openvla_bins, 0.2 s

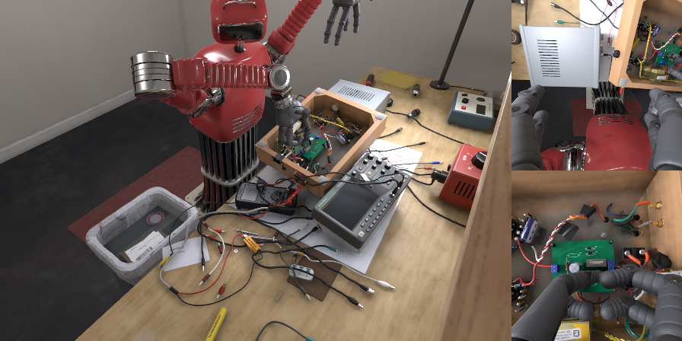R 150 -88 1037, 43 74 52, -69 64 -35, 0, tips 0 2 146, 18 11 108, -18 11 109, -18 -11 108. L 283 -449 1065, 1 77 64, -58 53 -62, 126, tips 18 74 147, 18 -74 147, -18 -74 147, -18 74 147. Camera 1535, -1 -77 -64

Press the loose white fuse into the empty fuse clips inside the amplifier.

129 129 130 128 128 128 0 128 128 128 128 128 128 128 128 128 128 128 128 128 128 128 128 128 128 255 128 128 128 128 128 128 128 128 128 128 128 128
